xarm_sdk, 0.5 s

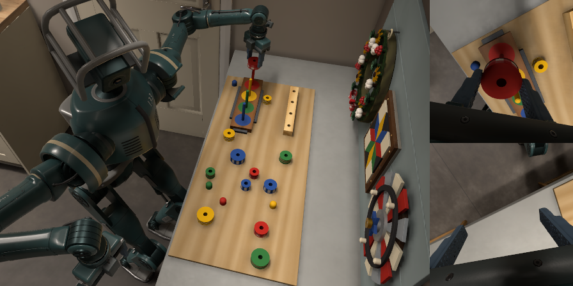R 291 -389 240, 0 0 -100, 0 100 0, 110. L 231 625 171, 0 0 -100, 91 -42 0, 57. Base. Camera 660 -532 1121, -30 56 -78, 88 48 0
right.set_servo_cartesian([291.3, -389.3, 239.7, 180.0, 0.0, -180.0])
right.set_gripper_position(850)
left.set_servo_cartesian([231.3, 624.9, 170.6, -179.8, 0.3, 65.2])
left.set_gripper_position(439)
base.move(0.0, 0.0, 0.0)

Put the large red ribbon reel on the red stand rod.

right.set_servo_cartesian([291.2, -389.3, 239.7, 180.0, 0.0, -180.0])
left.set_servo_cartesian([232.4, 624.5, 154.9, -179.8, 0.3, 65.2])
left.set_gripper_position(365)
